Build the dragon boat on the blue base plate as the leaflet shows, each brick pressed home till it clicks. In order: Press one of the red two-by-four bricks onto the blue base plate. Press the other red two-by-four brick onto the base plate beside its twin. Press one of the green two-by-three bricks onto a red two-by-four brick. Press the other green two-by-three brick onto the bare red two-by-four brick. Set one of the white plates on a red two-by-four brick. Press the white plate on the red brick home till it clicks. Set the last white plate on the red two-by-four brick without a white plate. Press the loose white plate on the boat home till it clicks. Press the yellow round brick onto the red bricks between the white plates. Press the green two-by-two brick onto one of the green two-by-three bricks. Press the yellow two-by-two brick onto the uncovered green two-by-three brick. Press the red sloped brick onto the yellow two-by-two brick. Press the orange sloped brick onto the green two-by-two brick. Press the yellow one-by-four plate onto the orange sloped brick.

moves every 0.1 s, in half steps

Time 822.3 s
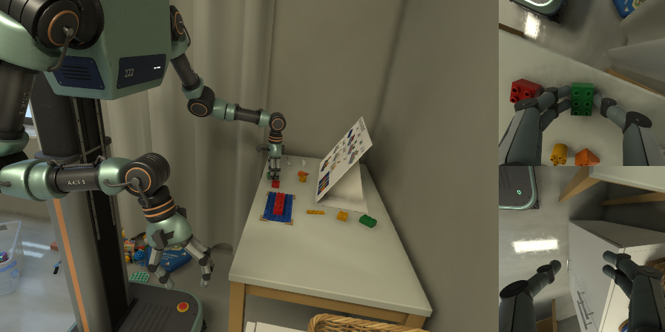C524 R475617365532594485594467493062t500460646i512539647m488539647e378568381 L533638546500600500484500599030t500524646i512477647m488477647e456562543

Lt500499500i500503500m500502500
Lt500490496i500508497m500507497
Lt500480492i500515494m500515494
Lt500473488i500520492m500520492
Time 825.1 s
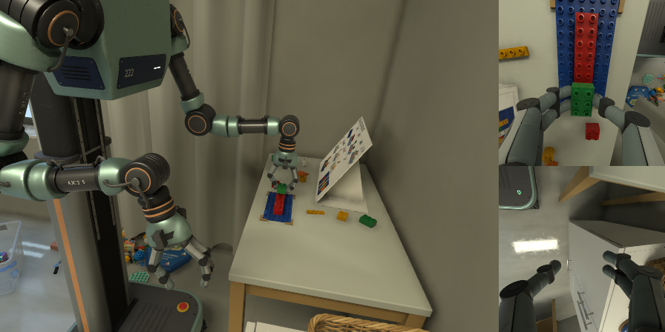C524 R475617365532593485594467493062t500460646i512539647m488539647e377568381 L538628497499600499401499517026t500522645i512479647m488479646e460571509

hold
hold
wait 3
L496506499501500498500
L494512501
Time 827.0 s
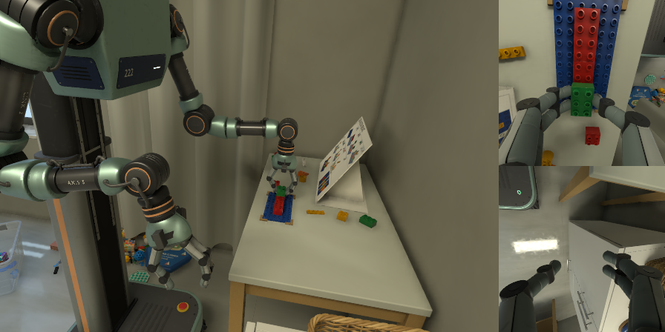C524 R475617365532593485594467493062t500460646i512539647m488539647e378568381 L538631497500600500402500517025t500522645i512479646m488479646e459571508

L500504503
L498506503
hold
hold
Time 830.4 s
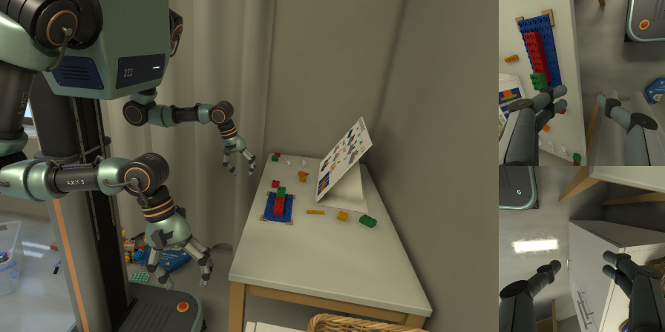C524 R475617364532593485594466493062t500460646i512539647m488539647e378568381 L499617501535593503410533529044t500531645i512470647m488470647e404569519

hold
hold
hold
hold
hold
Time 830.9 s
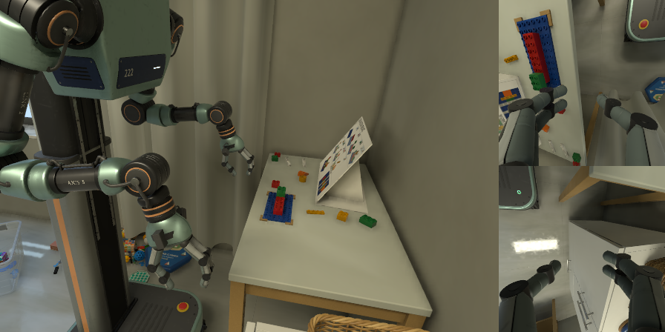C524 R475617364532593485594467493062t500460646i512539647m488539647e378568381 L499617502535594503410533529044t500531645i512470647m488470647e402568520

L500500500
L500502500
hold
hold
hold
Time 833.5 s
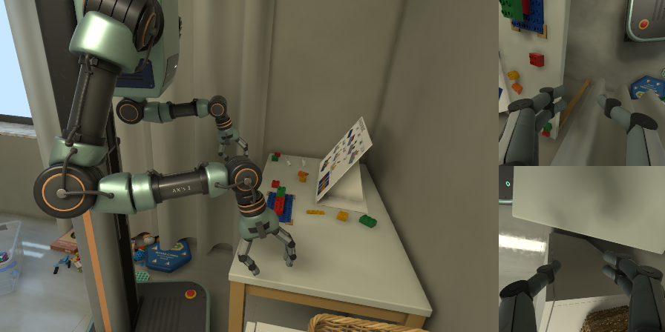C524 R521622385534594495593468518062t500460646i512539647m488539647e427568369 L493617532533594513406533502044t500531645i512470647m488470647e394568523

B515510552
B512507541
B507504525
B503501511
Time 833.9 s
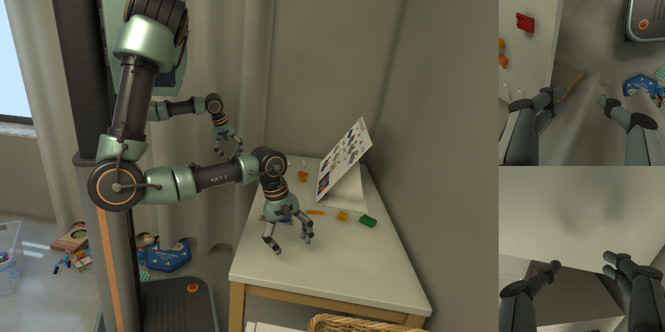C524 R535621406534594500589468532062t500460646i512539647m488539647e442568375 L487617548531594517406533488044t500531645i512470647m488470647e391568523

B504501513
B509501526
B515502543
B520502557
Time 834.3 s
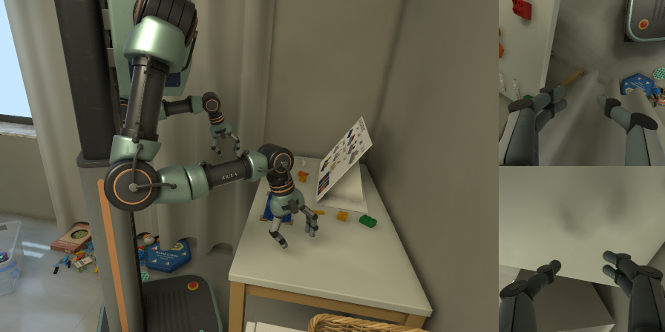C524 R541621414534594503587467538062t500460646i512539647m488539647e451568377 L483617552530593520407533482044t500531645i512470647m488470647e389568522

B524503567
B526503570
R498498499 B526504573
B524503570
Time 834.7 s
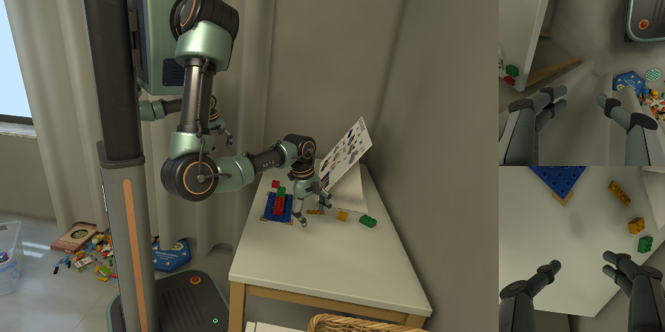C524 R558622443533594509577468554062t500460646i512539647m488539647e476568389 L473617567525594525413533464044t500531645i512470647m488470647e387568518

B521503562
B517502550
B512502534
B506501518
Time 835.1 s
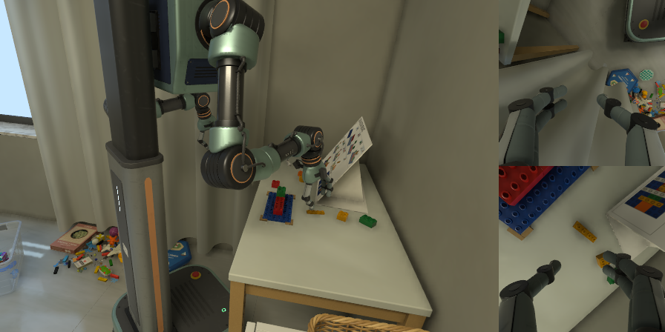C524 R566622467531594514568468566062t500460646i512539647m488539647e493568400 L463617576521594528419533451044t500531645i512470647m488470647e385568515

hold
hold
hold
hold
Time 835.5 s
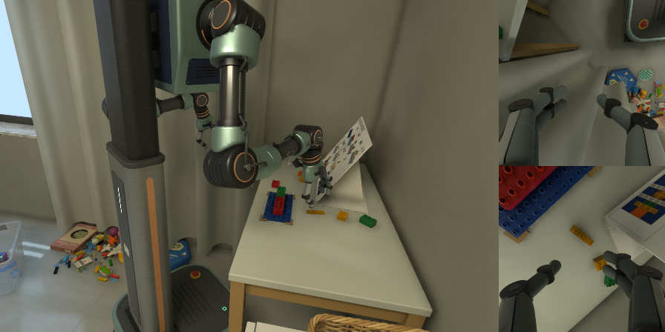C524 R565621468531594514568468566062t500460646i512539647m488539647e494568401 L462617576521594529420533450044t500531645i512470647m488470647e385568514

hold
hold
hold
hold
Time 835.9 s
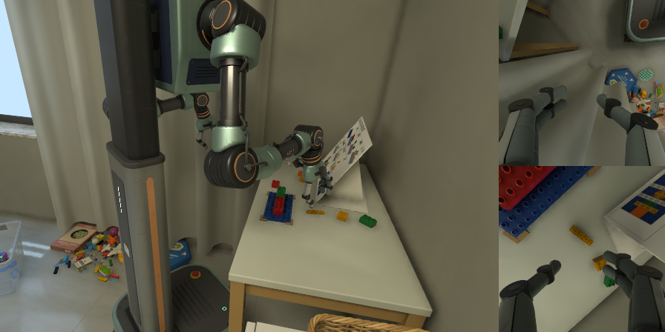C524 R566621468531594514568468566062t500460646i512539647m488539647e494568401 L462617577521594529420533450044t500531645i512470647m488470647e385568514

R518500488499500502500
R540500475497502505500
R564496452494504505500
R575492436493504503500
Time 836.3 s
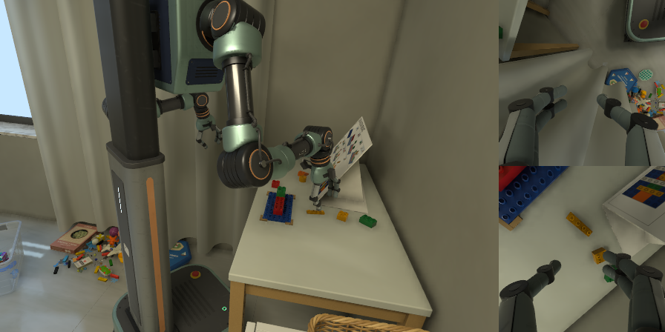C524 R573621463529595512569471566062t500460646i512539647m488539647e505565396 L462617577521594529420533450044t500531645i512470647m488470647e385568514

R586488438493504500500
R594486457493504500500
R603490490495506507500
R603498521496504517500
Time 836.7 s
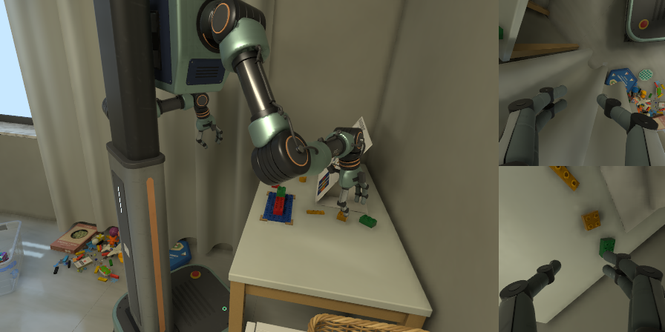C524 R593620454527596506572475565062t500460646i512539647m488539647e522558394 L462617576521594529420533450044t500531645i512470647m488470647e385568514

R583510542494502525500
R563518550494502530500
R550526548494502530500
R530534534494502523500
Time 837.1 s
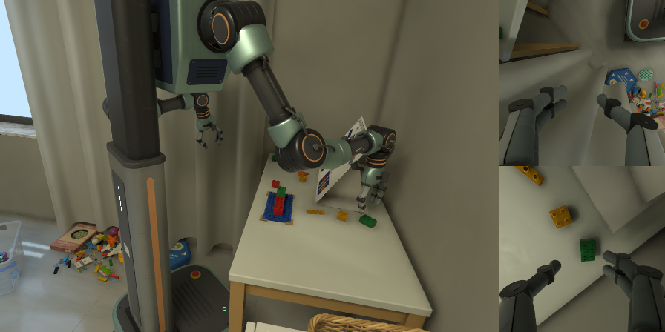C524 R608624463507600502576493564062t500460646i512539647m488539647e536562420 L462617577521594529420533450044t500531645i512470647m488470647e385568514

R514538518495502514500
R502526504
hold
R498498499500500500500
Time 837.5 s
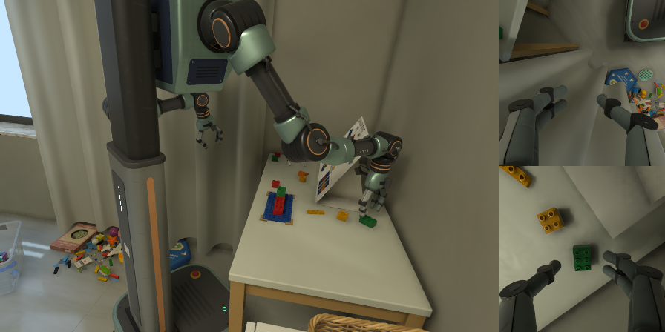C524 R610629465500600500577500564062t500460646i512539647m488539647e540561429 L462617577521594529420533450044t500531645i512470647m488470647e385568514

hold
hold
hold
hold
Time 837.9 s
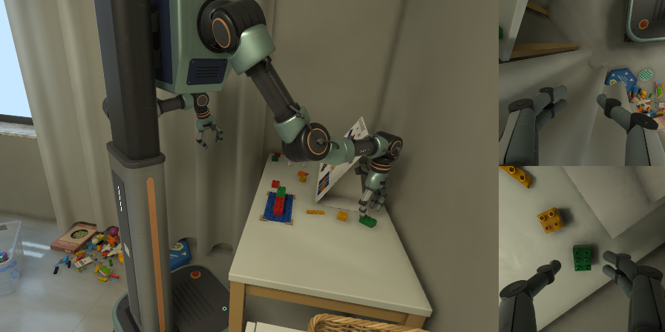C524 R610629466500600500577500564062t500460646i512539647m488539647e540561429 L462617577521594529420533450044t500531645i512470647m488470647e385568514

hold
hold
R498496499
R497496498
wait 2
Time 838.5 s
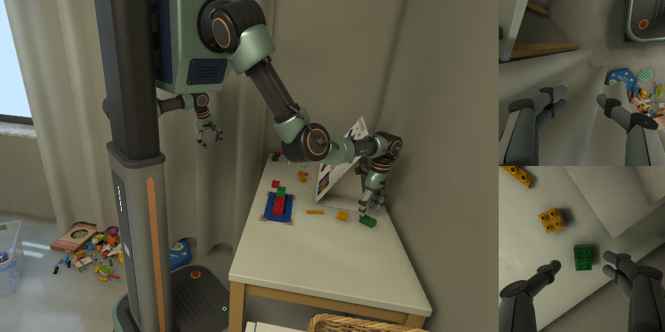C524 R609629465500600500577500564062t500460646i512539647m488539647e540561428 L462617577521594529420533450044t500531645i512470647m488470647e385568514

R498500499t500501500i500499500m500499500
R500512497t500505500i500495500m500495500
R501528496
R501538496t500505500i500495500m500495500
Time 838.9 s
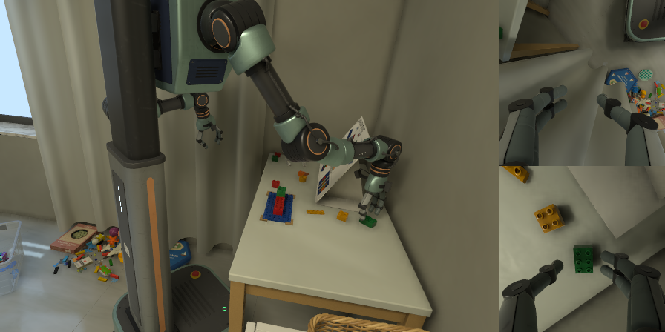C524 R610633465500600500577500564054t500464646i512535647m488535647e540561429 L462617577521594529420533450044t500531645i512470647m488470647e385568514

R498536499t500505500i500495500m500495500
R497522500t500505500i500495500m500495500
R498506499500500497500t500505500i500495500m500495500
Rt500505500i500494500m500494500
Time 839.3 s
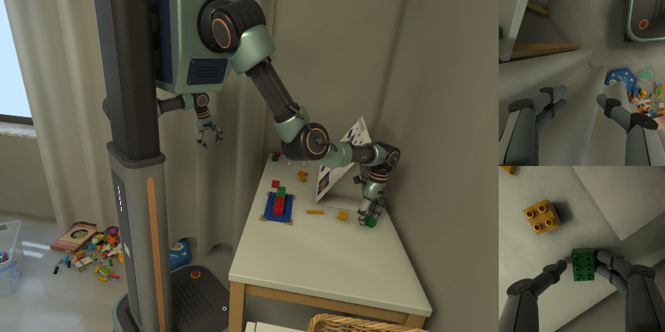C524 R610637465500600500577500564044t500469646i512530647m488530647e540562431 L462617577521594529420533450044t500531645i512470647m488470647e385568514

R498498499t500506500i500494500m500494500
Rt500506500i500494500m500494500
Rt500506500i500494500m500494500
Rt500506500i500494500m500494500
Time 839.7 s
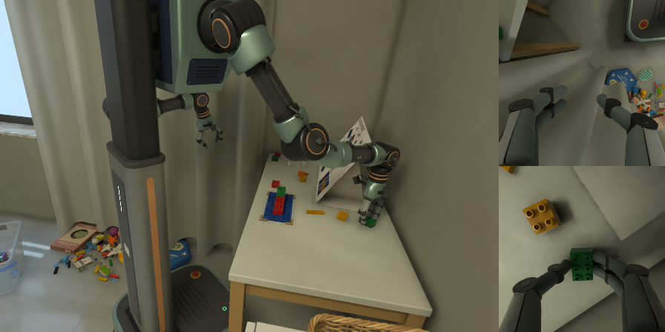C524 R610638465501600500577500564029t500477646i512523647m488523647e540562431 L462617577521594529420533450044t500531645i512470647m488470647e385568514

Rt500501500i500494500m500494500
Rt500506498i500495498m500495498
Rt500516494i500489496m500489496
Rt500526489i500483493m500483493
Rt500527488i500481493m500481493
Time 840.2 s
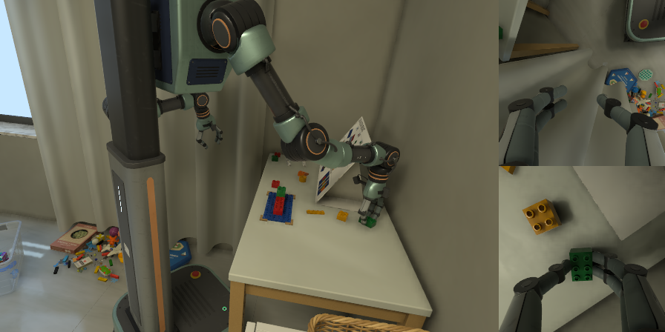C524 R610637465501600500577500564026t500478645i512521647m488521647e540562431 L462617577521594529420533450044t500531645i512470647m488470647e385568514

Ri500480492m500480492
hold
R497494500
R497478500
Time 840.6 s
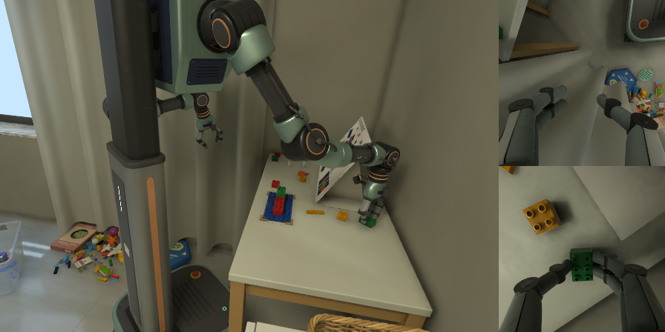C524 R610637465501600500577500564025t500478645i512521647m488521647e539562431 L462617577521594529420533450044t500531645i512470647m488470647e385568514

R494460498500504500500
R480446493503512492500
R461438489506518485500
R439444486506520477500
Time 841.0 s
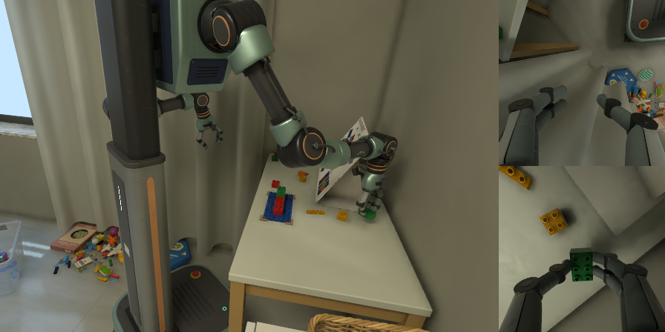C524 R606628464506600501581494558025t500478645i512521647m488521647e535563421 L462617577521594529420533450044t500531645i512470647m488470647e385568514

R424456486509522474500
R415466489512524472500
R408472491517526473500
R397476496518528478500
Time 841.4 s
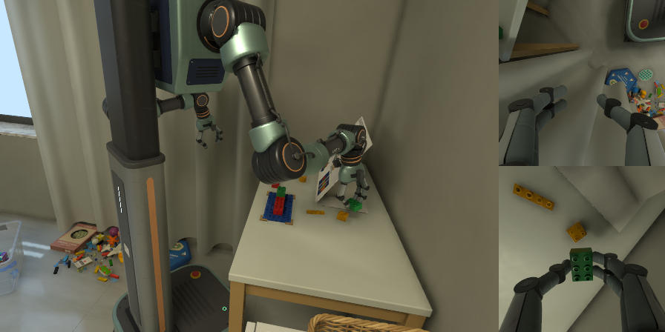C524 R590620461526596507587473542025t500478645i512521647m488521647e518564401 L462617577521594529420533450044t500531645i512470647m488470647e385568514

R395480499516528487500
R396484502514528498500
R398490506513528506500
R399494511511530515500
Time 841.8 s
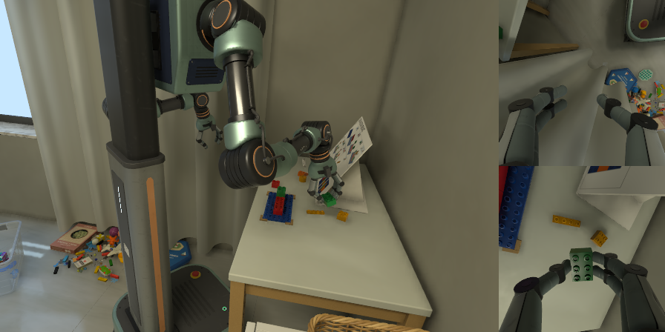C524 R568617461532594511592466520025t500478645i512521646m488521647e501563392 L462617577521594529420533450044t500531645i512470647m488470647e385568514

R400498517507530525500
R401504523502528531500
R403510527496528534500
R410518530491528533500
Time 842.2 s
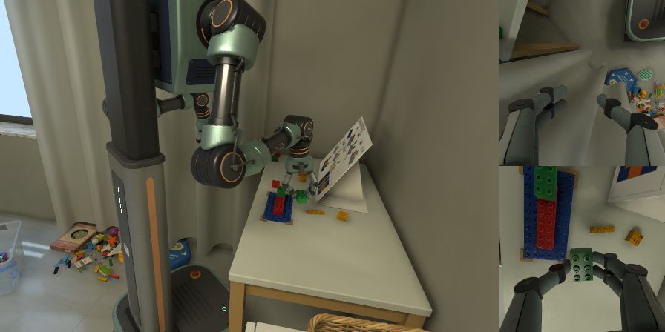C524 R547618465515599507599485499025t500478645i512521646m488521646e485569403 L462617577521594529420533450044t500531645i512470647m488470647e385568514

R418530533489526529500
R436542528491522520500
R464546516493514510500
R487538505498508503500
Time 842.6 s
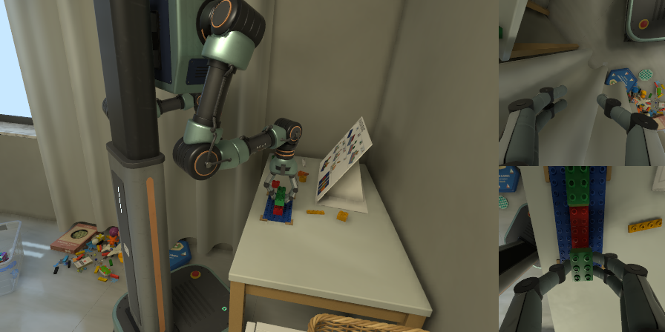C524 R534625471501600500599499484025t500478645i512521646m488521646e471572421 L462617577521594529420533450044t500531645i512470647m488470647e385568514

R498520499
hold
hold
hold
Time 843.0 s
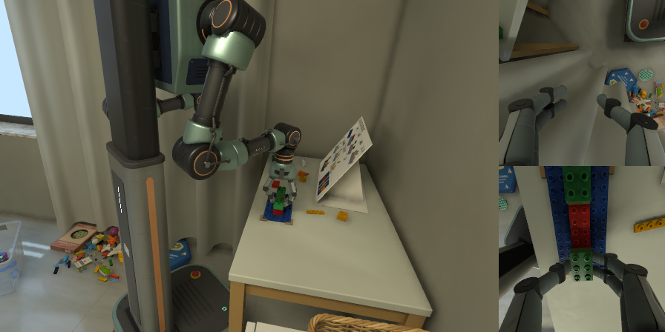C524 R533628471500600500598500482025t500478645i512521646m488521646e471572422 L462617577521594529420533450044t500531645i512470647m488470647e385568514

hold
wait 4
R500500500
R502500501
hold
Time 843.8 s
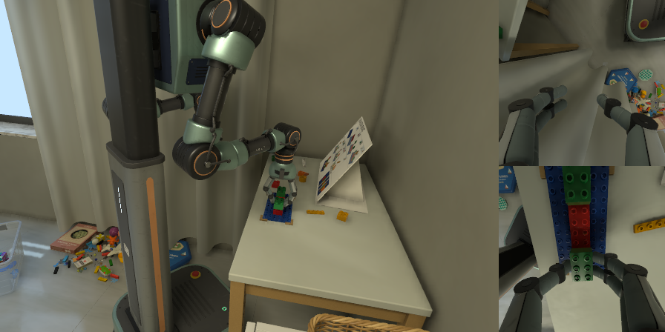C524 R534628471500600500598500482025t500478645i512521646m488521646e471572422 L462617577521594529420533450044t500531645i512470647m488470647e385568514

hold
R500504497
R500510497
R500510497
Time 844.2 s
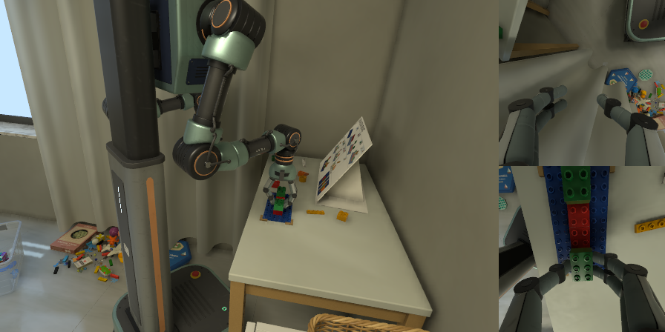C524 R534629471500600500598500482025t500478645i512521646m488521646e472572421 L462617577521594529420533450044t500531645i512470647m488470647e385568514

R500508500
R501504498
R503502500
R500502497
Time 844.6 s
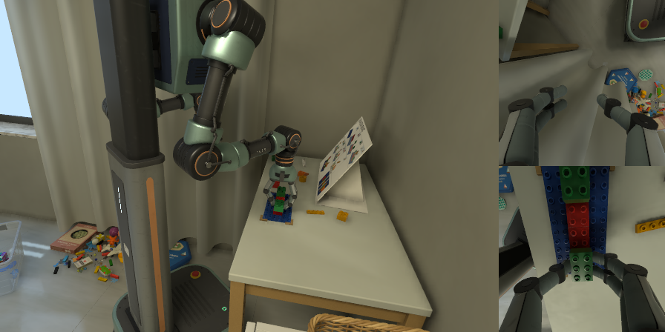C524 R534630471500600500598500482025t500478645i512521646m488521646e472572421 L462617577521594529420533450044t500531645i512470647m488470647e385568514

R497502498
R494502498
R493502503
R497502505
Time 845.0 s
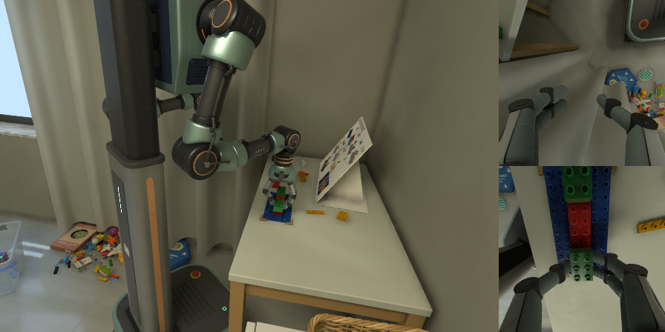C524 R533631471500600500598500482025t500478645i512521646m488521646e471571421 L462617577521594529420533450044t500531645i512470647m488470647e385568514

R502500504
R506500499
R507502497
R502504497
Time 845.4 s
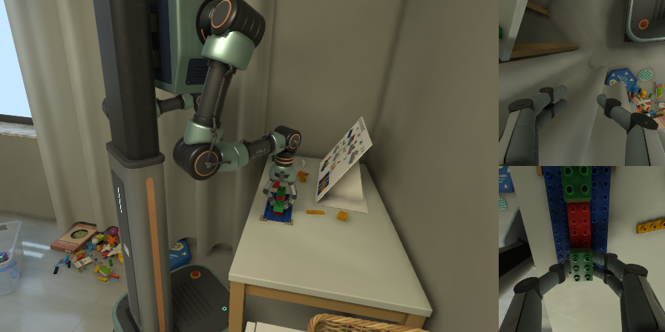C524 R534631471500600500598500482025t500478645i512521646m488521646e472572421 L462617577521594529420533450044t500531645i512470647m488470647e385568514

R498506499498500499500
hold
hold
R498512499
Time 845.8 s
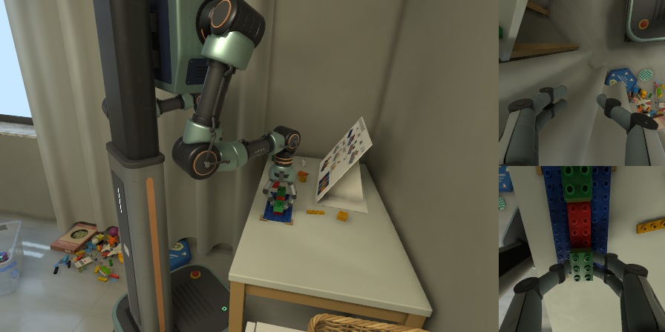C524 R534631471501600499598499482025t500478645i512521646m488521646e471572422 L462617577521594529420533450044t500531645i512470647m488470647e385568514

R498520499
R500522500
R498524499
R500526497
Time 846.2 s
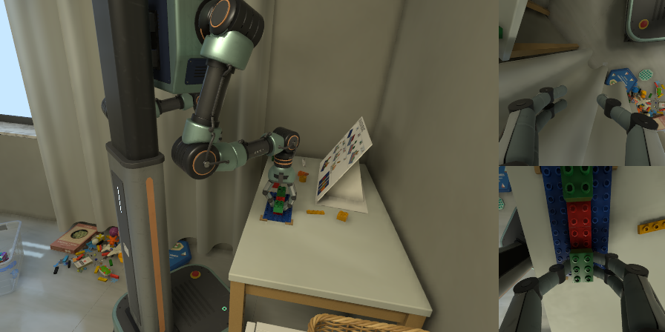C524 R534632471502600500598498482025t500479644i512521646m488521646e471572422 L462617577521593529420533450044t500531645i512470647m488470647e385568514

R500524497
R500518497
R500512497
R500508497
R498504499
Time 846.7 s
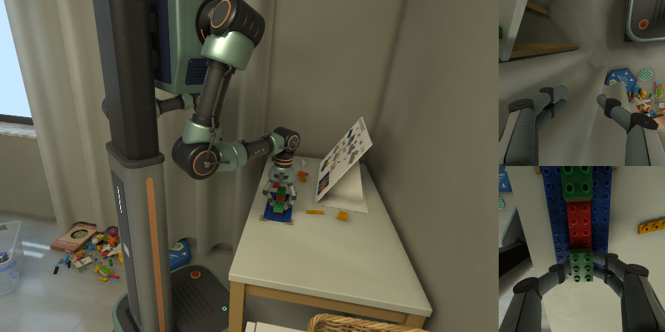C524 R534632471501600499598499482025t500479645i512521646m488521646e471572422 L462617577521594529420533450044t500531645i512470647m488470647e385568514

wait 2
Rt500521492i500484495m500484495
Rt500512497i500490499m500490499
Rt500492506i500508504m500508504
Rt500464506i500529506m500529506
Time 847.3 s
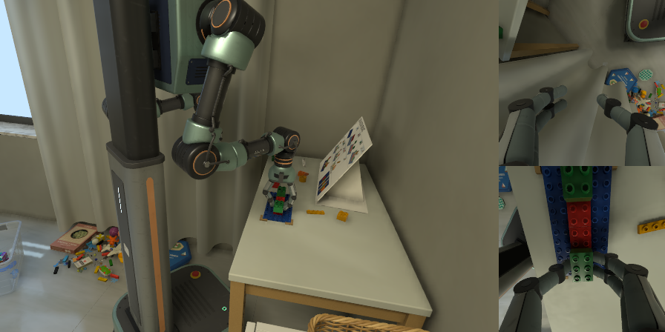C524 R534632471501600499598499482028t500477646i512523647m488523647e471572422 L462617577521594529420533450044t500531645i512470647m488470647e385568514

Rt500454502i500541502m500541502
R501500498t500459495i500537498m500537498
Ri500527495m500527495
Rt500489496i500516496m500516496
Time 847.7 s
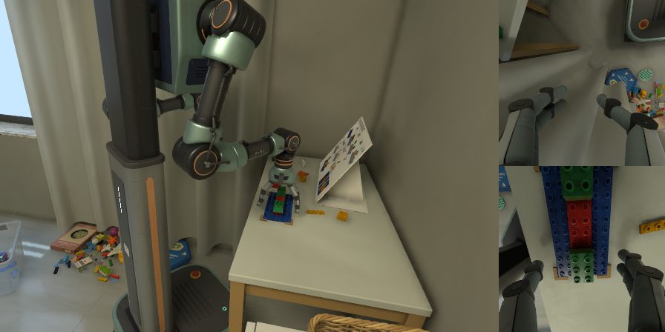C524 R534632471500600499598499482119t500429647i512566649m488566649e471572422 L462617577521594529420533450044t500531645i512470647m488470647e385568514

R500498500
hold
Rt500498499
R500496500t500505500i500496500m500496500
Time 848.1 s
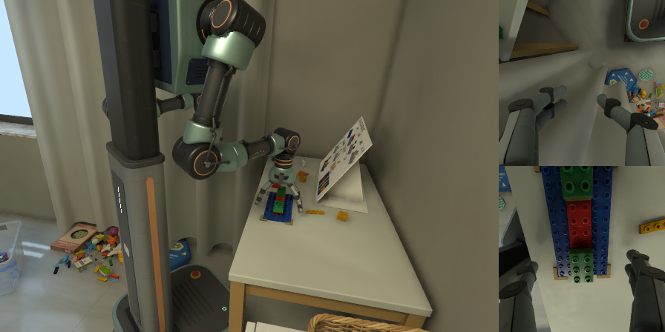C524 R534632471501600499598499482126t500425645i512574647m488574647e471572422 L462617577521594529420533450044t500531645i512470647m488470647e385568514

R498476499500502500500t500513500i500488499m500488499
R503452500502504497500
R516432499509510487500t500510500i500490499m500490499
R536424498516516477500t500507500i500489500m500489500
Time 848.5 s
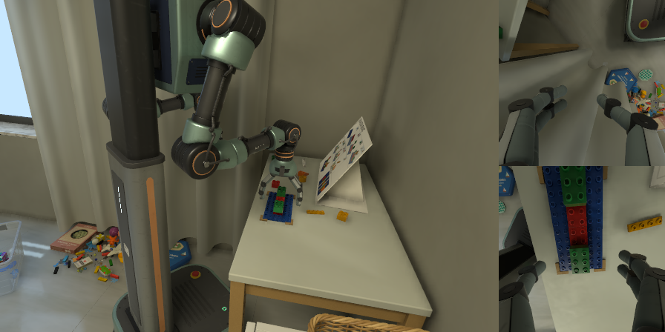C524 R535624471504600502598496479106t500438646i512561646m488561646e470571421 L462617577521594529420533450044t500531645i512470647m488470647e385568514

R564442496520522472500t500506500i500488500m500487500
R584470499522524472500t500505500i500488500m500488500
R579482500519518477500t500506499i500488496m500488496
R559484500514512483500t500507500i500488492m500488491
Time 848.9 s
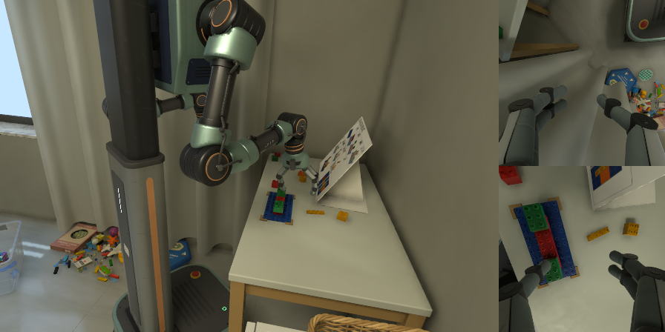C524 R550615471524596514591482463083t500446646i512546646m488546646e481570408 L462617577521594529420533450044t500531645i512470647m488470647e385568514

R529488501509506491500t500508500i500486485m500486485
Rt500509498i500488488m500488488
R498498499t500510494i500489493m500489493
Rt500509491i500490498m500490498
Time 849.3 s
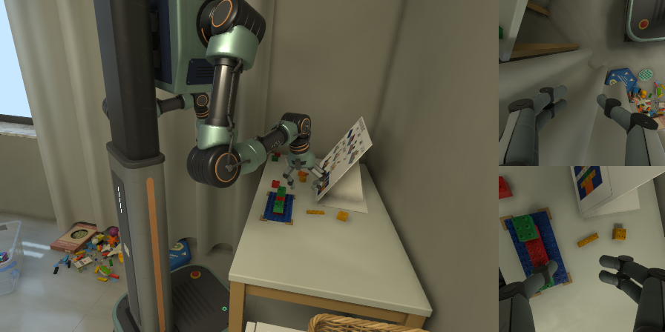C524 R554614471528594517589480460055t500457643i512529632m488529631e484569404 L462617577521594529420533450044t500531645i512470647m488470647e385568514

Rt500511487i500494499m500494499
Rt500511489i500494499m500495499
Rt500509494m500496500
Rt500507498i500497500 B500500503
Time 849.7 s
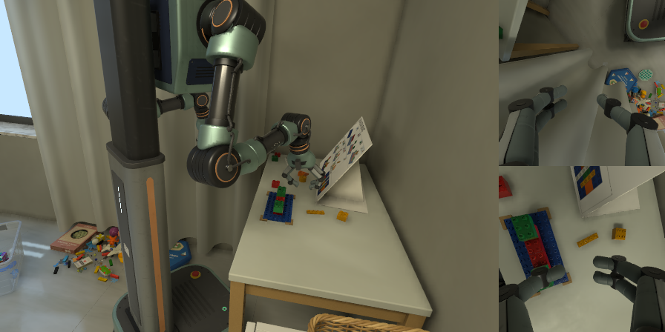C524 R554614471528594517589480460034t500470630i512522631m488522630e484569404 L462617577521594529420533450044t500531645i512470647m488470647e385568514

Rt500505499 B500500512
Rt500507500 B500500525
Rt500504499i500499499m500499499 B500500538
Rt500506498i500497498m500497498 B499500549
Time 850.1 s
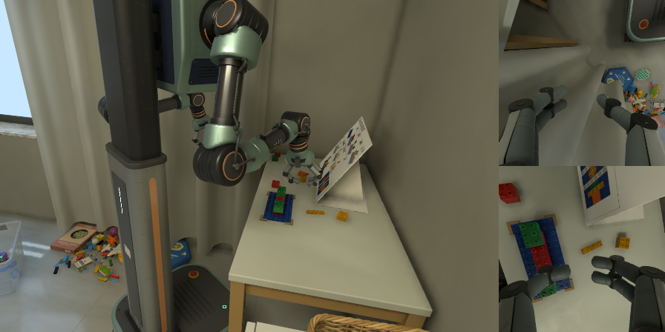C524 R554614478527594518592480466026t500477629i512520631m488520631e489569407 L455617578519594530423533445044t500531645i512470647m488470647e383568510

Rt500500499i500499500m500499500 B499501558
Rt500502499i500497499m500497499 B500501567
Rt500499501i500501501m500502501 B500501574
Rm500502501 B500500577
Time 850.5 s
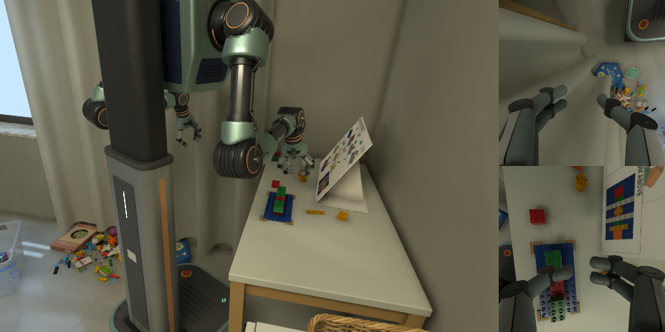C524 R551614496524594523596480481021t500479628i512518630m488518630e499569417 L437617578514594533433533433044t500531645i512470647m488470647e376568499

B499500579
B499501578
B499501577
B500501574
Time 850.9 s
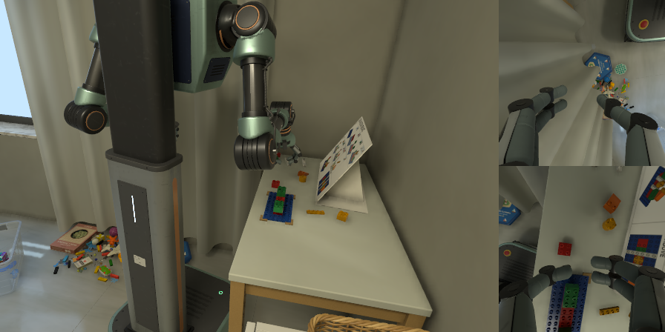C524 R540614523517594528598480506024t500479629i512519630m488520631e509569431 L410617573505594535452533419044t500531645i512470647m488470647e370568483

B500500568
B500500559
B500500550
B500501539
